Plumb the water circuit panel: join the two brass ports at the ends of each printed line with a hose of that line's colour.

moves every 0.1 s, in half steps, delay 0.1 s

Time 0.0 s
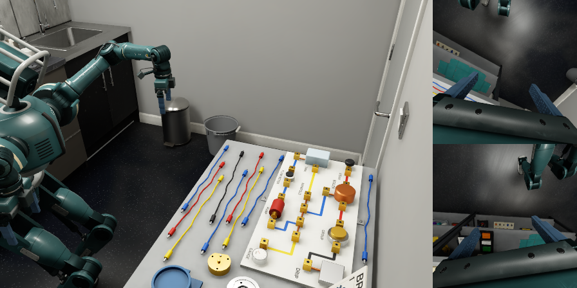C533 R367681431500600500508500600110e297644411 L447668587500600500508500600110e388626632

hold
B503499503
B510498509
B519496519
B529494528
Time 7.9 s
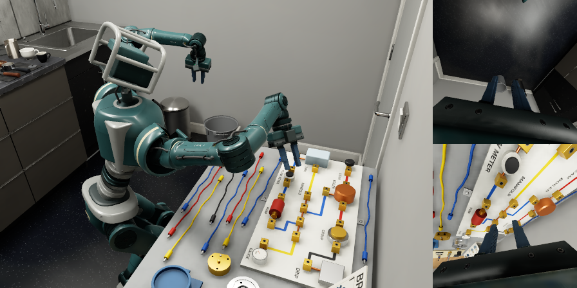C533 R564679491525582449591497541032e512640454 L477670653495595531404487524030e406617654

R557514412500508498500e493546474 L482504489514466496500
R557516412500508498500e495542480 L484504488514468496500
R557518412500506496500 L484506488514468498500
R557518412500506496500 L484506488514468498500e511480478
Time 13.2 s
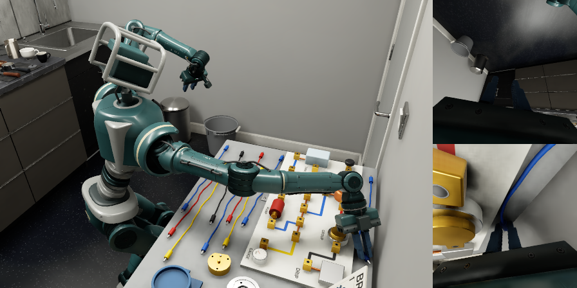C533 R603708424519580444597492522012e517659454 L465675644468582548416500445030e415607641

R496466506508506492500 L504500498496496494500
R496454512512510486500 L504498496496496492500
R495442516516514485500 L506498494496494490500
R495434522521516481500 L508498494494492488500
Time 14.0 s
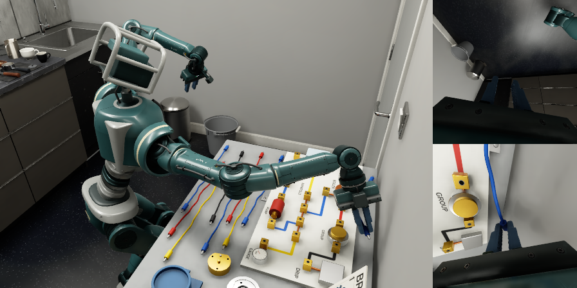C533 R601685431529587460594467498012e511655448 L468674642477589539423508437030e411608644

R495430530523518477500 L510500492492492486500e489512520
R495432532525518477500 L510500492492492486500e488508514
R495432534525520479500 L508500492494490486500
R497432534525520479500 L508498494494490486500
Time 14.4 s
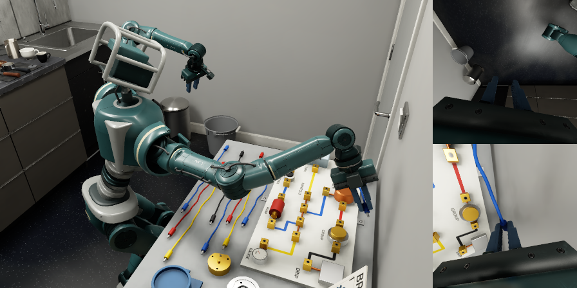C533 R600669438540587470585453477012e510653446 L470674641485593534428513432030e408610647

R497432536523518477500 L508498494492492486500
R495432536523518477500 L508498492492492486500
R495432534523520477500 L508498492495492484500e487512518
R497432534525520477500 L510500494495492484500e489518522
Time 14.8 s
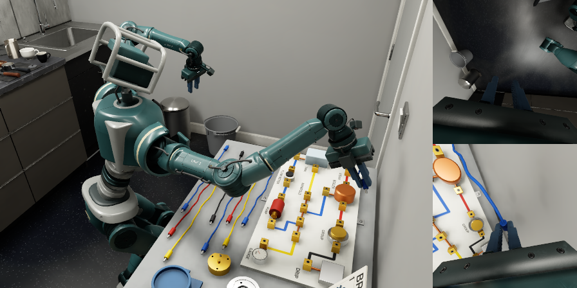C533 R599656444550584478574446459012e509651446 L472674640492595529434517427030e406611648

R495430536525518477500 L510500494492492486500e489518520
R493428538523518479500 L508498492492492486500
R491426536523520479500 L508498492494492486500
R487424538523518479500 L508498494494492486500
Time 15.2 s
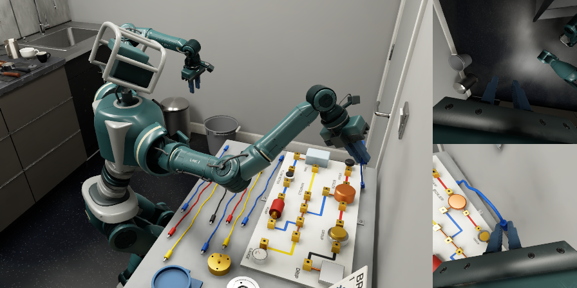C533 R598641452561578484556443440012e509648447 L474674638501597524440520422030e403614652

R483422537523518479500 L508498494492492486500
R477424535521516481500 L508498494492492486500
R473428537517512483500 L508498494494492488500
R467440541512508488500 L508500494494492488500
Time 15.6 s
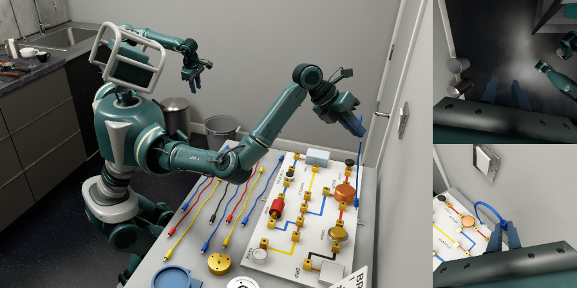C533 R594623461572568488537448423012e509642449 L476673637511597519448522417030e400615654

R462452549508502492500 L508500494494492488500
R456470563504496496500 L508498494494492488500
R452482575502490498500e494490500 L508498494494494488500
R449494582502486498500e496492500 L508498494494494486500
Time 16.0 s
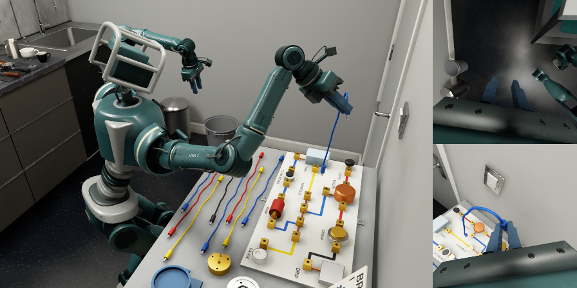C533 R586614471575565491533450420012e509640451 L477673636518597517455523414030e398616655

R447500588500484500500e500494504 L508498494492492486500
R447504592500482502500e504492508 L508500492492490486500
R447504594500482502500e504486512 L510500492494492486500
R445504594500482502500 L508498494494492486500
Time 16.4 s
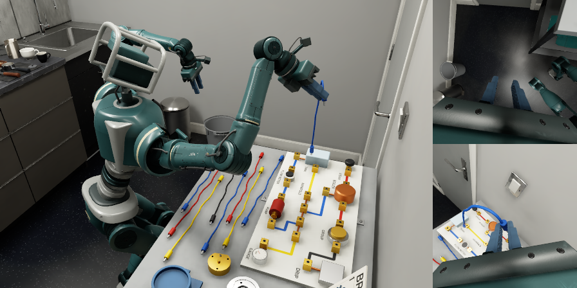C533 R574613493577564501543450425012e509637452 L479673634529595513464524410030e395618656

R445504592500482502500 L508498494492492486500
R447502594500482500500 L510498494493492484500
R449502592502482500500 L510498492495492484500
R447502592502480500500e503472526 L508498492494490486500
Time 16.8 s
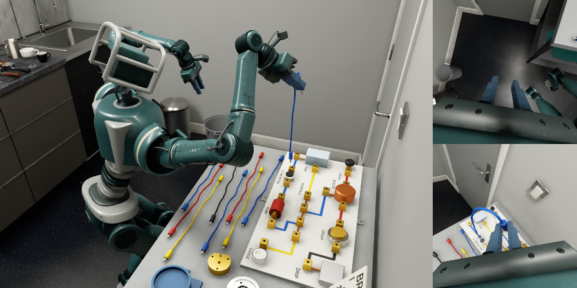C533 R562614513576564511552450431012e511633457 L481672633538592511472523407030e392619658

R447502592500480500500 L508498492492490486500
R447502592500482500500 L508500494492492486500
R447502594500482502500 L508500494492492486500
R447504594500482502500 L508498494494492486500e494514510
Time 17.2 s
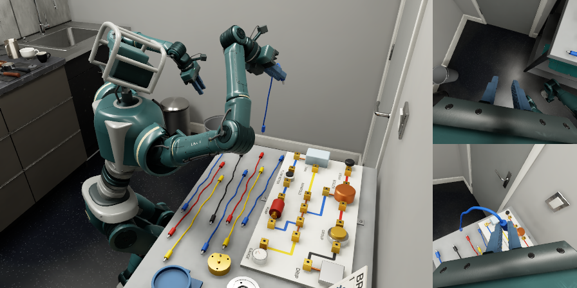C533 R550614534573564522561450439012e512626465 L483672631547588509481521404030e389621658

R447502592500482500500 L510498494494492486500e496518512
R447502592500482500500 L510498494492492486500
R447502590500484500500e498468552 L508498492492492486500
R451502583502484500500e496470548 L506498492494492486500
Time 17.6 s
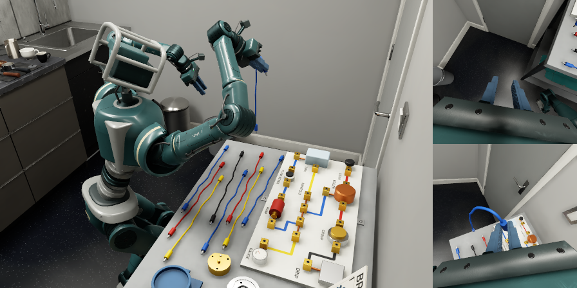C533 R540615552570565530568450447012e513621474 L485672630555583508488518402030e388623660

R460500571502486500500 L506500494496494488500
R472500551500490500500 L506500496496496492500
R483502533500492500500 L504500498496496496500
R492500516 L502500498498498498500
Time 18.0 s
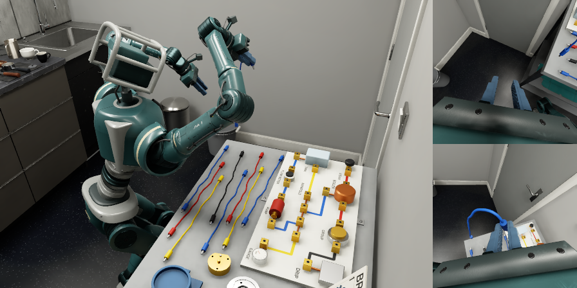C533 R531615567567565536573450453012e512616483 L487671629562578508494515401030e387624661

R498500504
L500500500
hold
hold
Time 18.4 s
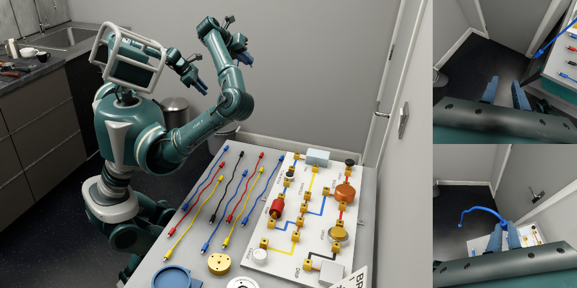C533 R530615569566564538574450455012e512616485 L487671629562578508495515401030e387624661

B500501495
B501503487
B503506477
R500500500 B505508467
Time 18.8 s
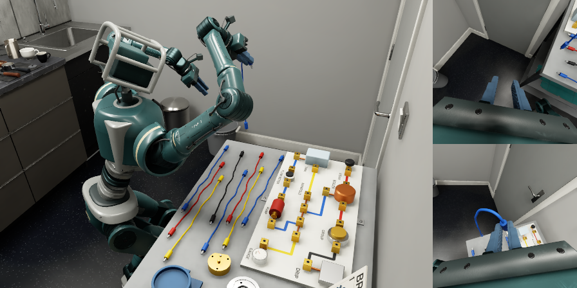C533 R531615568567564537573450453012e511616484 L488671628562578507493515401030e389624662

B506511458
B507512450
B508514442
B509515435
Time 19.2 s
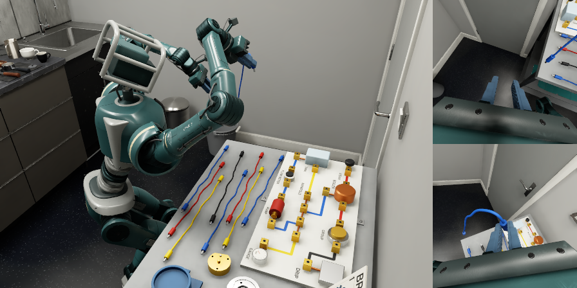C533 R533615558571564528567450445012e503616477 L498671623563578500481515403030e404624669

L500500500 B510517429
B510518425
B511519423
B511519420
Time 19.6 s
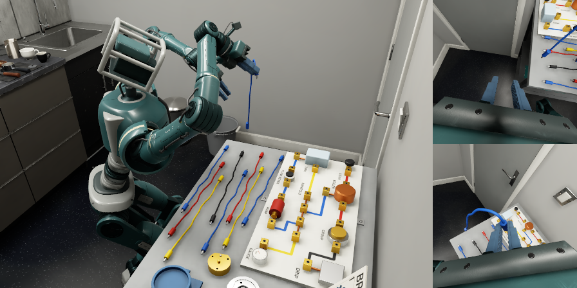C533 R534615541575564513554450432012e488616468 L513671612561578487462515409030e430624676

B512519419
B512519420
B511518422
B510518425
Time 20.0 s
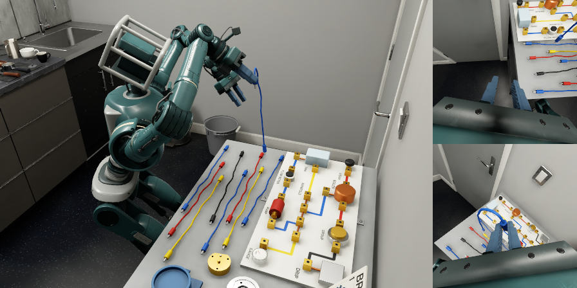C533 R530615522576564495536450421012e468616462 L527671596556578472441515421030e462624678

B510517429
B509516435
B508514441
B507512449
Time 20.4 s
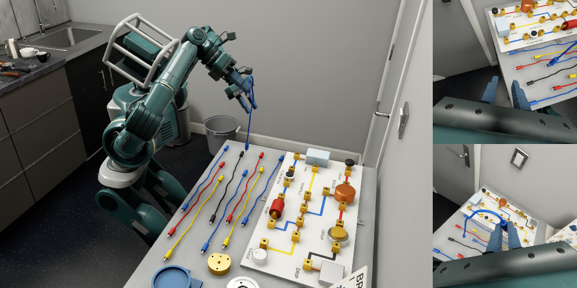C533 R522615505573564477517450415012e446616461 L537671577548578460424515437030e496624671

B506510457
B505508466
B503506476
B502504486
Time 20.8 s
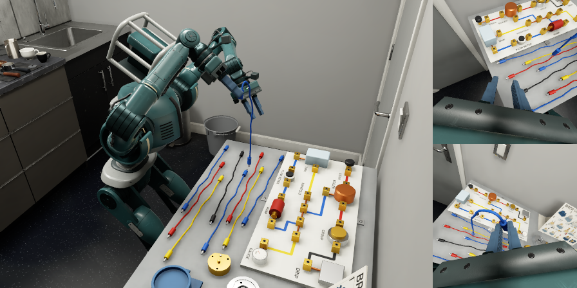C533 R517615496569564468506450413012e437616462 L540671566543578454417515447030e509624666

hold
hold
hold
hold
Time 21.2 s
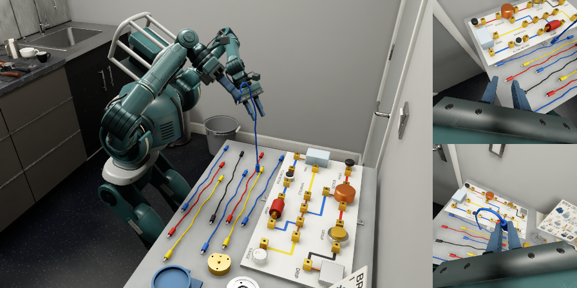C533 R516615495569564467505450413012e436616462 L541671565542578454416515448030e510624665

hold
R500506500 L494506490498498500500
R500512500 L485512476494496500500
R500520500 L473520457490494498500
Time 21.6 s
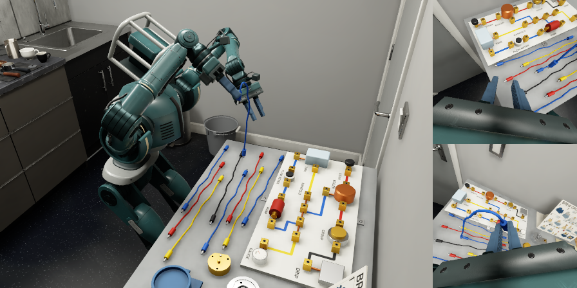C533 R516615496569564467505450413012e436616462 L540672564542578453416514448030e511623665

R502528500 L466524443486494498500
R504532498 L462528437484492497500
R506534494502498500500 L464530437484492497500e514472426
R506534490 L466526443484492497500
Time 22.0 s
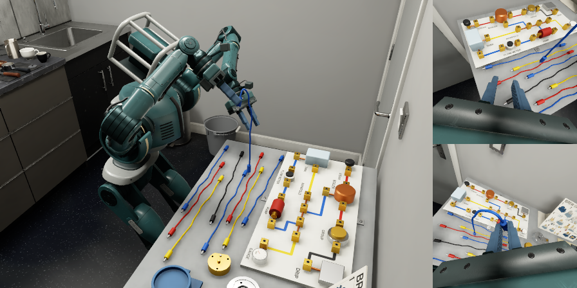C533 R517621496569564467505450413012e436618460 L534677553546572449419511442030e514619654

R506532486 L468522449486492498500
R508530488 L469522453488492498500
R508528486 L473522453488494498500
R508530484 L473522453488494500500e514502428
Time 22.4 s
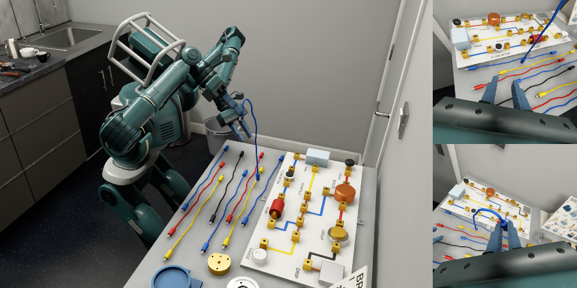C533 R518629493569565468505451413012e436623456 L526683540552565444423506436030e518616634

R508530486 L473520455488494500500e510504426
R506528486 L473518457488494498500e508508430
R506524488 L477516463490494498500e506512438
R506518492 L483512471492496500500e503510454
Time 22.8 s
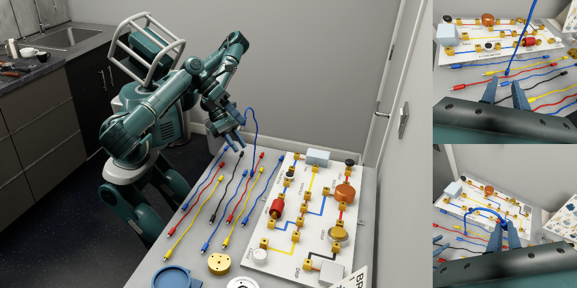C533 R520635490569565468505451413012e435626454 L520687530555559441426502433030e520618619

R504510494 L491508482496498500500
L496504492
hold
L500500500498500500500
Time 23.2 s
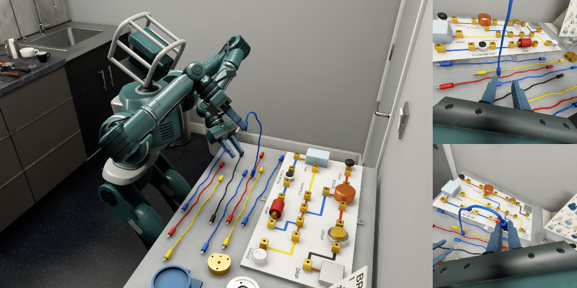C533 R521637488569565468505451413012e435627453 L518689527556558441427500431030e520618615

hold
L500500502500500500500
hold
hold
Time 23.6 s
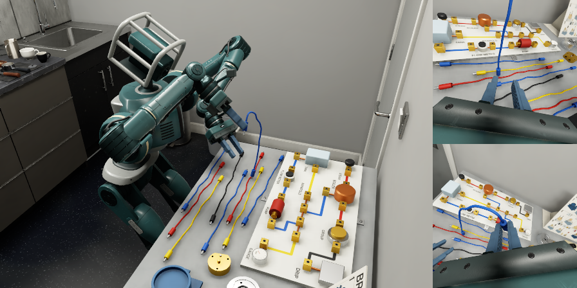C533 R521637488569565468505451413012e435627453 L518689527556557440427500431030e521619615

hold
L510508498500500506500
L522520495498500512500
L538534489497500518500
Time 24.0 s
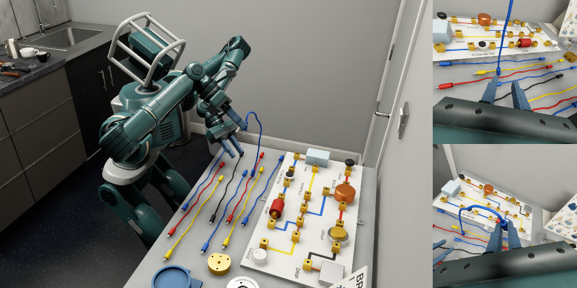C533 R521637488569565468505451413012e435627453 L520690527554559440427497431030e523621617

L546542485495502522500e529542523
L545542479495502518500
L535538477498500510500
L523530475500500504500
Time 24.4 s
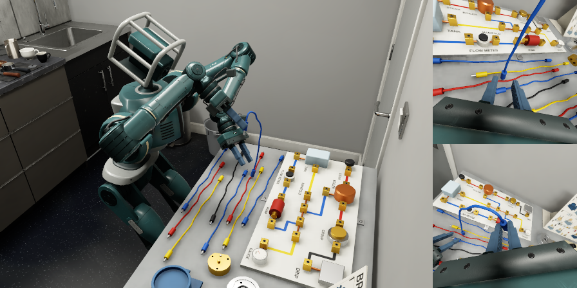C533 R521637489569565468505451413012e435627453 L528697524546563438428487432030e527628620

L515524476
L510516484
L506508492
L504502496
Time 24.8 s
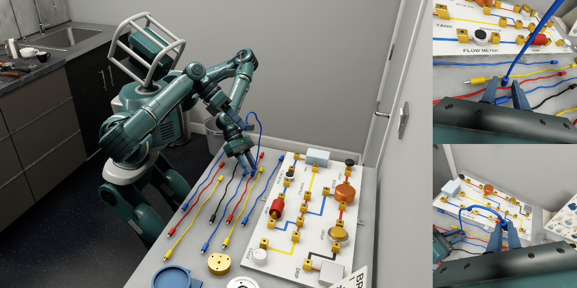C533 R521637488569565468505451413012e435627453 L532703519545564438428485432030e530633616

hold
hold
hold
L498500500500500500470
hold
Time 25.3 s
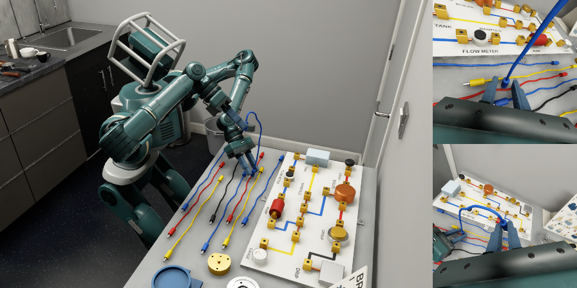C533 R521637488569565468505451413012e435627453 L532703519545564438428485432030e530633616

hold
hold
hold
hold
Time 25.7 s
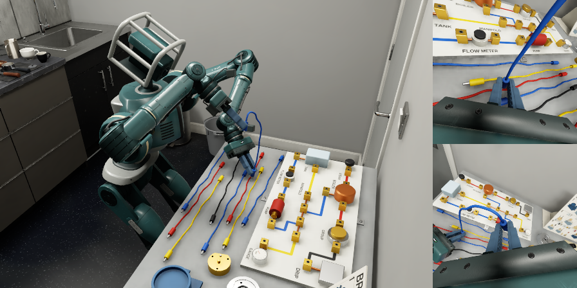C533 R521637488569565468505451413012e435627453 L532703519545564438428485432012e530633615

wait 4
L500498500
L500494500
R504502504 L502484502e492484504
R510504508504500500500 L504472504e488474510
R521510517508498498500 L512458506500500498500e485470520
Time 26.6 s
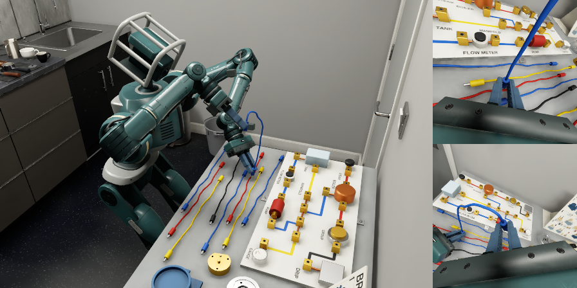C533 R521637489569565468505451413012e436627454 L532701519545564438428485432012e529632616

R537520525512496496500 L522444511500502496500e483466531
R549534536514496494500 L531438519500502494500e481464543
R557548544516496495500 L541440527502502494500e480468549
R561560544518496495500 L549452532502504494500e484480554
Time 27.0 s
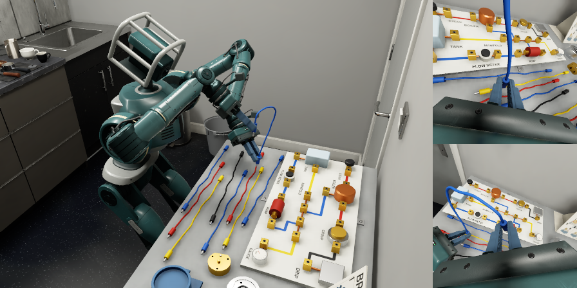C533 R530643495572565476506459409012e441628455 L538689522547563438427488433012e525625622

R559568542520494493500 L555466532500504494500e490490552
R557574542518494493500 L559478534500502494500
R553574540518496495500 L561488536500502494500
R555574540518496495500 L563496538500502494500
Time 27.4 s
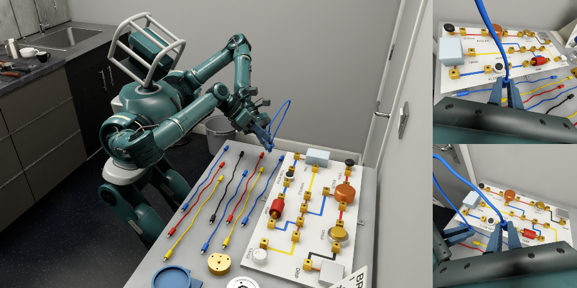C533 R544660506575565489508474404012e453636456 L551682530548561437425492435012e523623636

R555574540518494495500e540534509 L567500540500502494500
R557572542518494495500 L567502540502502494500e507526542
R559568544518494493500 L569506542502502494500e511536544
R559564542518496493500 L567512542500502494500e513546542
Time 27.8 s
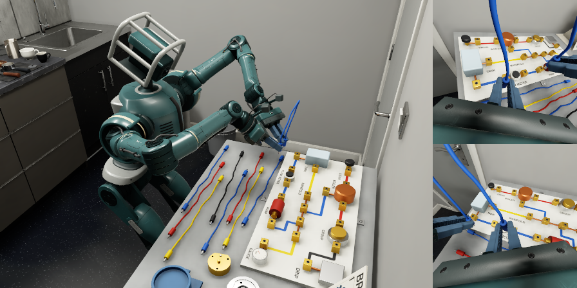C533 R555674513578563499511485402012e460642458 L564682538549560437423495436012e524626643

R555556540518496495500 L563518538500502492500e509540534
R547546533516496495500 L551520532500502494500e505528522
R535534525512496494500 L537520523500502496500e505524516
R522522515510498496500 L522516513500502496500e508526512
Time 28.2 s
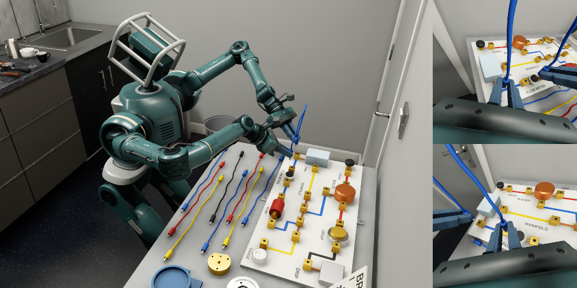C533 R567687522581558510514497401012e470652463 L577687547551558436422499437012e526636651

R510512506506498498500 L512510506e506522508
Le504514504
R500500500 L500500500
hold
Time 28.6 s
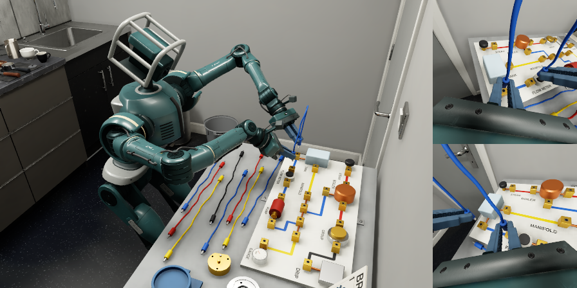C533 R568688523581557512515500401012e470654463 L579688547551557436422500438012e527639652

hold
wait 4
R500504500 L500502500
R500508500 L498506498
R500514500 L496512496
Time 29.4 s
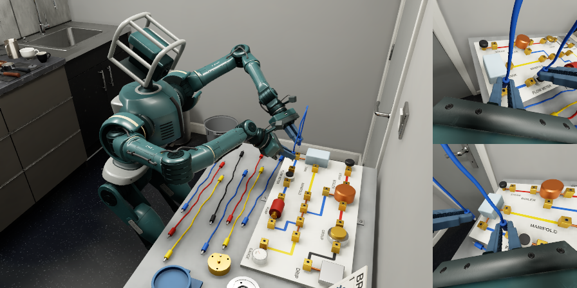C533 R568689523581557512515500401012e471655463 L578689547551557436422500438012e527639652

R500518498 L496516494
R500522498 L496518496
R500522498498500500500 L496518496
R500518500 L496516498
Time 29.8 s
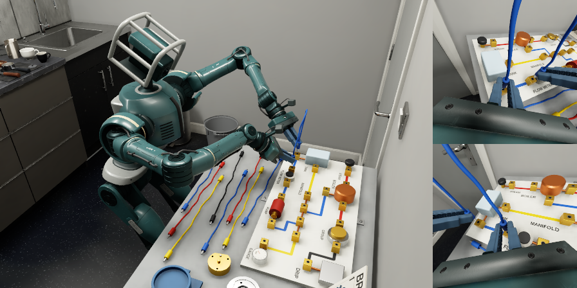C533 R568693523581557512515499401012e471657463 L578692546551557436422500438012e528642651

R500514500 L498514498
R500514500 L500514500
R500514500 L500514500
R500512500 L500512500
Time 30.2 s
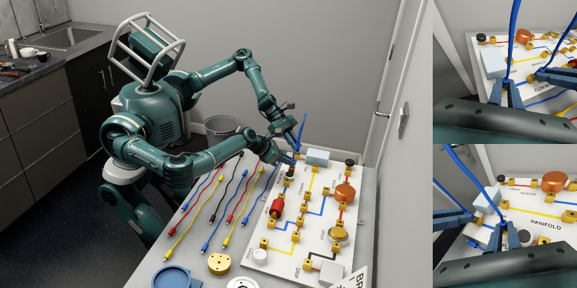C533 R568696523581557512515499401012e471659462 L577695546551557436422500438012e529644651

R500512500500500502500 L500512500
R500512500
hold
hold
R500516500 L500516502
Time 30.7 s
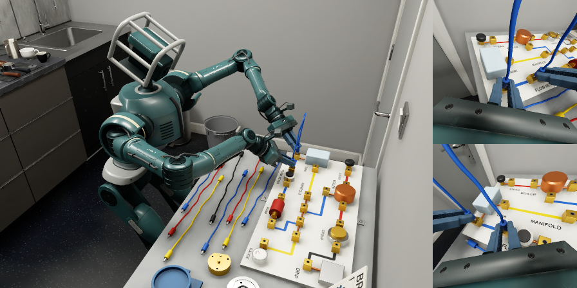C533 R568696523582556512515499401012e471659462 L577695546552556435422500438012e529644651

R500522498500500506500 L502520502
R500530496500502508500 L502530504506500504500
R500540494500502510500 L504536506508498506500
R500546492498502512500 L504546508510498508500e504498486
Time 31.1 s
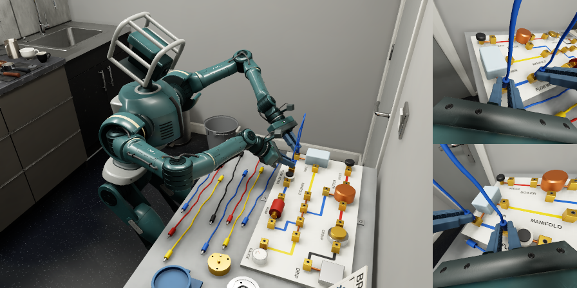C533 R568697523582557511515499401012e471660462 L577696546551556435421501438012e530645651

R500554490497502516500 L506554508510498510500e504498486
R500560488 L506558510512496510500
R500562488 L506554510512496510500
hold
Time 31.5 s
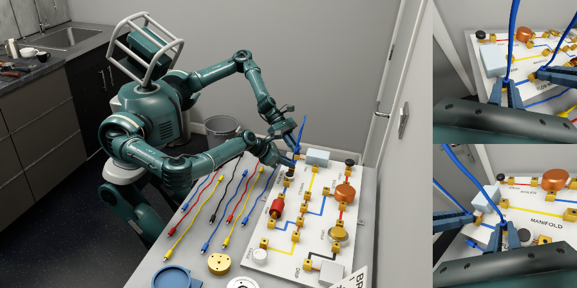C533 R568698522582556512515500401012e471661462 L577698546551556435421500438012e530645650

R500560488495504518500
hold
R500556488
hold
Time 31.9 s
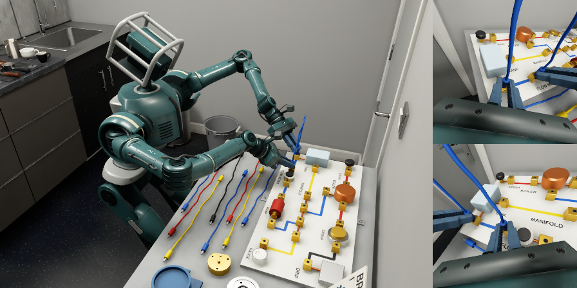C533 R568698522581557512515499401012e471661463 L577698546551556435421500438012e530645650

R500550490 L506550510
R500544490498502514500 L506546510510496508500
R500534492498502512500 L504536508508498506500
R500522496498502508500 L502524506506498506500
R500512498498502506500e502492502 L502514504504498504500
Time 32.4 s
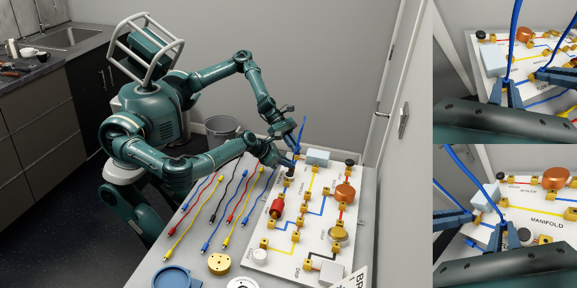C533 R568699522581557512515499401012e471661463 L577698546551556435421500438012e530646651

R500502500500500502500e500486502 L500504502502500502500
R498496502e498488500 L500498500502500500500
R498492502500500500500e500498500 L498494500500500500500
Re500496500 L498492500
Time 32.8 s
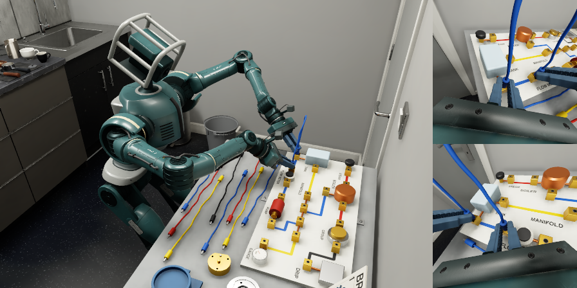C533 R568699522581558512515499401012e471660463 L577698546551557436422500438012e530645651

hold
hold
hold
R498498500500500500500 L498498500500500500500
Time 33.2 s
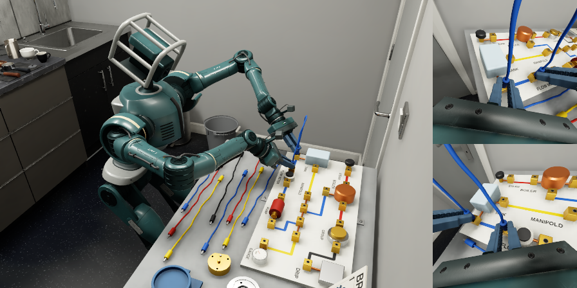C533 R568699523580558511515499401012e471659463 L578698546551557436422500438012e529645651

hold
hold
hold
R498496502500500498512 L498496500498500498512
R498494502 L498494500
